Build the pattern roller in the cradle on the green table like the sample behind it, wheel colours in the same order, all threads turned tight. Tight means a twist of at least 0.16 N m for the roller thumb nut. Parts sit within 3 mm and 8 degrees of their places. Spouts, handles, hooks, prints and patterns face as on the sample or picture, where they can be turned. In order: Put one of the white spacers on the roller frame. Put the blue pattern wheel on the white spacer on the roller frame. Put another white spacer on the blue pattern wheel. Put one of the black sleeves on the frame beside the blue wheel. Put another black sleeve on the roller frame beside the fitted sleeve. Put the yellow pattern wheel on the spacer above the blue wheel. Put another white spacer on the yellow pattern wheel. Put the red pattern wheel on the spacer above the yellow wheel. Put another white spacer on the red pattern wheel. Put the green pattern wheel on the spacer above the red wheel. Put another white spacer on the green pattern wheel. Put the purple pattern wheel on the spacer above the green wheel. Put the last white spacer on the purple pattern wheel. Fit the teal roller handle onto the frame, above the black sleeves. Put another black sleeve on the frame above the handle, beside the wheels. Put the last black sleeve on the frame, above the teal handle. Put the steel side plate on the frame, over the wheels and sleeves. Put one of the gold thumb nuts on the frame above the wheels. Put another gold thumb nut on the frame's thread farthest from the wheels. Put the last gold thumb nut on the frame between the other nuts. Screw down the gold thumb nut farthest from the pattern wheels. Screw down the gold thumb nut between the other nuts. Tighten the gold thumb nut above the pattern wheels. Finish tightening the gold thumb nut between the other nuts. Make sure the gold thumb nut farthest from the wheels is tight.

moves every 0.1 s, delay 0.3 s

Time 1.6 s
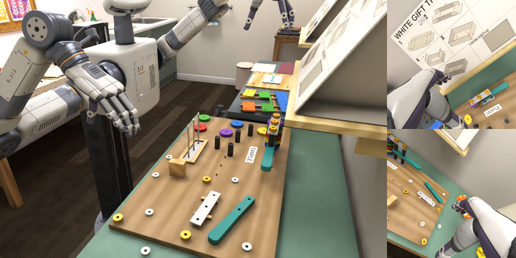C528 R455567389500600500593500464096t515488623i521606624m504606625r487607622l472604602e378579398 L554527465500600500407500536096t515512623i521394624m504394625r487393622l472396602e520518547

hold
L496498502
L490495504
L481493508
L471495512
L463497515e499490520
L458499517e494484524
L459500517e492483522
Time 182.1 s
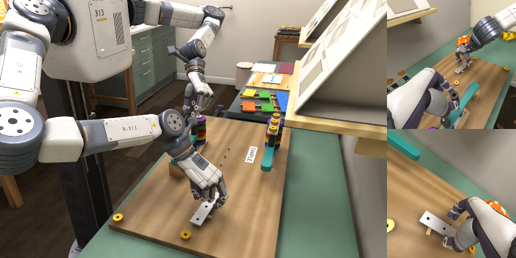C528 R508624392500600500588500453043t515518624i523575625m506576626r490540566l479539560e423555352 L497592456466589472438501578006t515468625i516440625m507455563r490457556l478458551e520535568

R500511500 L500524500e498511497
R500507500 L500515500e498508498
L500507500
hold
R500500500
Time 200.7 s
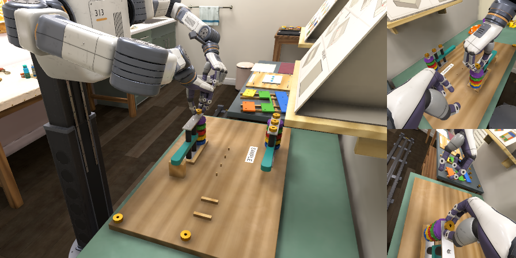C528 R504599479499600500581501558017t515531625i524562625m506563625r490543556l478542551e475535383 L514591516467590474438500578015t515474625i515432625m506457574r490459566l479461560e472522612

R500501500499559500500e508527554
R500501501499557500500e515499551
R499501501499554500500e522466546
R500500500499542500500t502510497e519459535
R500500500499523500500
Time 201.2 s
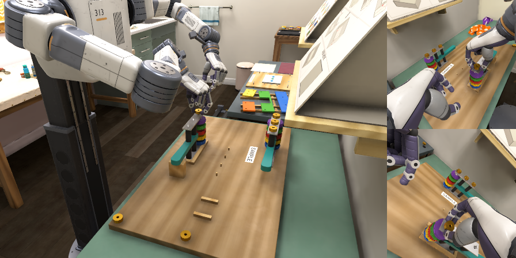C528 R504598479500600501592501461017t515530625i524562625m506563625r490543556l478542551e479551406 L514591516467591474438500578015t515474625i515432625m506457574r490459566l479461560e473522612

hold
hold
hold
Rt501508498i499497499m500495498
Rt500503500i500499500m500498500
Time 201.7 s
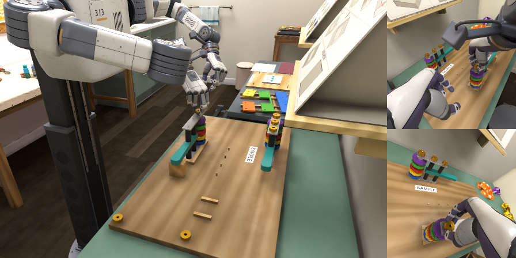C528 R504598479500600500556500417017t515530625i524562625m506563625r490543556l478542551e486541419 L514591516466590474438500578015t515474625i515432625m506457574r490459566l479461560e473522612

Rt500499500i500501500m500501500
Rt500497500i500503500m500503500
Rt500495500i500505500m500505500
Rt500492500i500509500m500508500r500498504l501498504
Rt500494500i500508500r500499504l500499503
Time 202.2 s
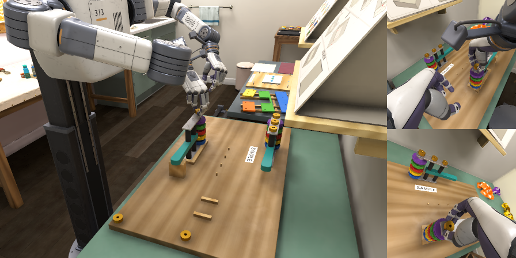C528 R504598479500600500556500417019t515529625i524563625m506564626r490543556l478542551e486541419 L514591516466590474438500578015t515474625i515432625m506457574r490459566l479461560e472522612

Rt500497500i500504500m500503500r500498507l501498506
hold
Rr500500504l500500503
R501499500r500500502l500500502e501496499
R501492499r500500502l500500502e503488499
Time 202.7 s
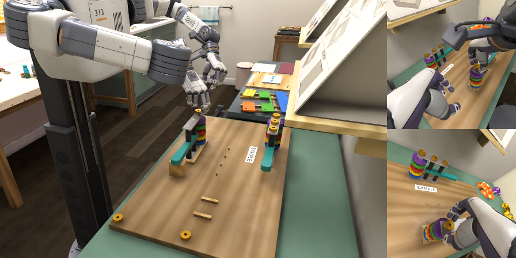C528 R504599480500600500556500417035t515522625i524572625m506572626r490541560l478540554e486541419 L514591516466590474438500578015t515474625i515432625m506457574r490459566l479461560e472522612

R500483497500499500500e504481496
R500478491500497500500r500500502e503479489
R501478483500496500500
R501484475500494500500
R501493468500491500500
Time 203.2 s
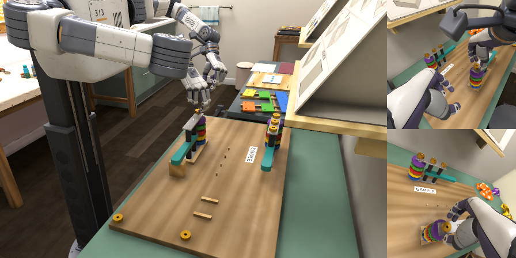C528 R504594479500600500557500418034t515522625i524572625m506572626r490541565l478539559e487537419 L514591516466590474438500578015t515474625i515432625m506457574r490459566l479461560e472522612

R500503459500488500500e491479456
R497511453500487500500e487473450
R494514449500486500500e481478447
R491514449500485500500e474488444
R489515449500485500500e469493446
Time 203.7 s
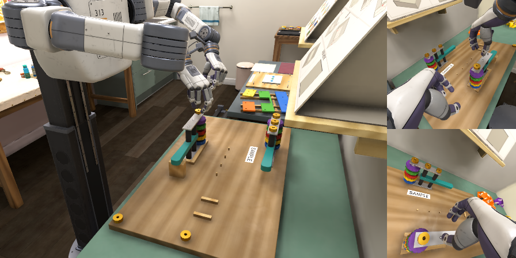C528 R505590463500600500569500427034t515522625i524572625m506572626r490541566l478539559e485529403 L514591516466590474438500578015t515474625i515432625m506457574r490459566l479461560e472522612

R486517450500485500500e462499444
R482519451500485501500e457502447
R480518453500485500500e452499449
R477517454499485500500e449496454
R474517456500485500500e439504456
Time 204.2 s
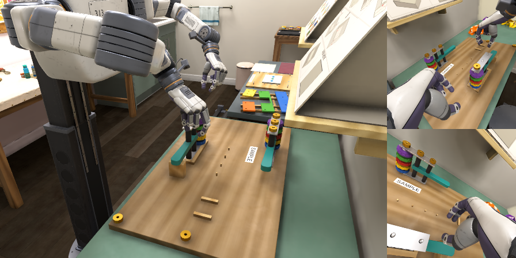C528 R500597440500600500584500445034t515522625i524572625m506572626r490541566l478539559e471522376 L514591516466590474438500578015t515474625i515432625m506457574r490459566l479461560e472522612

R471518459500485500500e427515457
R468519460500485500500e414522461
R466518460500486500500e409518471
R465518462500486500500e409510480
R463518463500486500500e413503491
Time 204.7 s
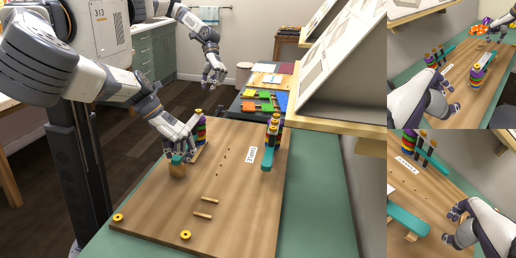C528 R489606417500600500595500470034t515522625i524572625m506572626r490541566l478539559e443524352 L514591516466590474438500578015t515474625i515432625m506457574r490459566l479461560e472522612

R462517466500486499500e420496499
R460517467500487499500e427492506
R460518470500488500500
R462517473500489500500
R467514478500490500500
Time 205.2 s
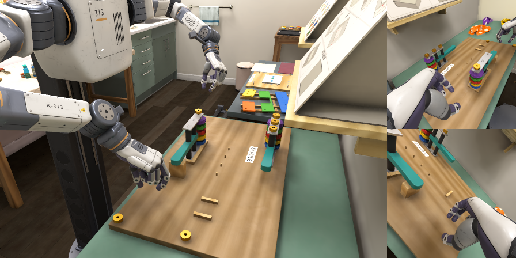C528 R471616398500600500600500494034t515522625i524572625m506572626r490541566l478539559e399528343 L514590516467590474438500578015t515474625i515432625m506457574r490459566l479461560e472522612

R475512484500492500500
R483510490
R492505495501498500500
hold
hold
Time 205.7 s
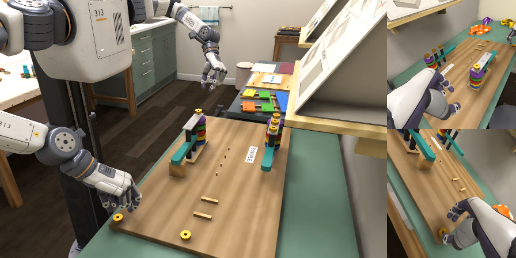C528 R452624385500600500599500514034t515522625i524572625m506572626r490541566l478539559e375523347 L514590516467590474438500578015t515474625i515432625m506457574r490459566l479461560e472522612

hold
hold
R500505501
R500510501
R500513500
R500512500
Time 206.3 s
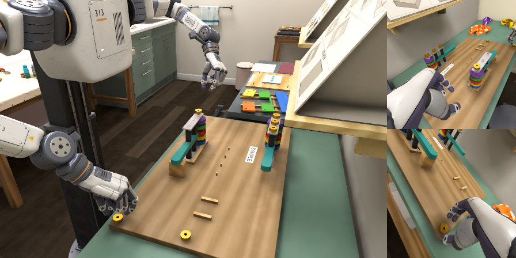C528 R451625384500600500599500515034t515522625i524572625m506572626r490541566l478539559e373523348 L514591516466590474438500578015t515474625i515432625m506457574r490459566l479461560e472522612

R501510501
R500507500
R500504500
hold
hold
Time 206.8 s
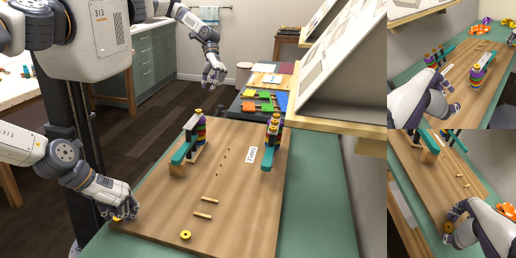C528 R451630385500600501599500515034t515522625i524572625m506572626r490541566l478539559e378525346 L514591516466590474438500578015t515474625i515432625m506457574r490459566l479461560e472522612

hold
Rt500507500i500495500m500494500
hold
Ri500495500m500494500
Rt500506500i500495500m500494500
Rt500506499i500495500m500494500
Rt500507499i500495500m500494499
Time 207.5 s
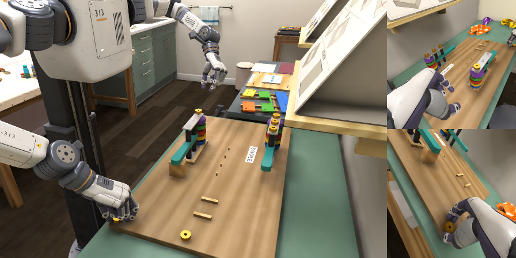C528 R451631385500600501599500515026t515526625i524568625m506567626r490541566l478539559e379525346 L514591516466590474438500578015t515474625i515432625m506457574r490459566l479461560e472522612

Rt500501499i500495500m500500499
Rt500503499i500499500m500497499
Rt500508498i499498499m500495498r500500499l501500499
Rt500511497m500494498r500500497l501500497
Rt500509498m500495498
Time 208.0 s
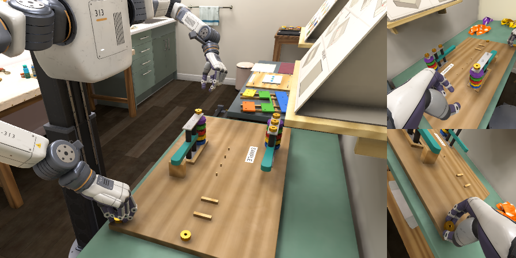C528 R451631385500600500599500515018t515529625i524562626m506563626r490541566l478539559e379525346 L514591516467590474438500578015t515474625i515432625m506457574r490459566l479461560e472522612

Rr500500497
Rr500500497l500500498
Ri500497499l500500498
Rt500509498r500500497l500500498
Rr500500497l500501498
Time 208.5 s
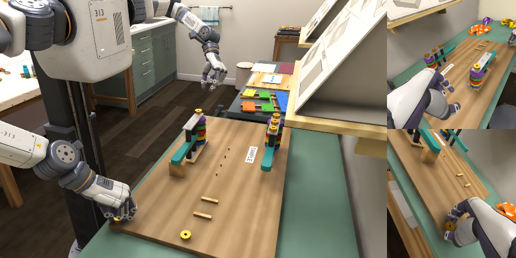C528 R451631385500600501599500515018t515530625i523562625m506563626r490541563l479539556e379525346 L514591516466590474438500578015t515474625i515432625m506457574r490459566l479461560e472522612

R500497500
R500493500r500501498
R501486501l500501499
R501481502499499500500t501510497
R504477507499496500500m500494498r499501499l500501499
